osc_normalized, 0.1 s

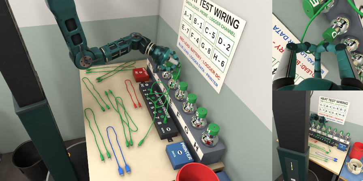R 547 -135 240, 72 -33 -61, 11 92 -37, 0, tips 0 -10 138, 4 3 135, -9 5 138. Base. Camera -55 -745 797, 39 65 -65, 86 -51 1

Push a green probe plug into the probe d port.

[-0.002, 0.004, -0.018, 0.000, 0.000, 0.000, 0.91, 0.000, 0.000, 0.000, 0.000, 0.000, 0.000, 0.000, 0.000, 0.000, 0.000, 0.000, 0.000]
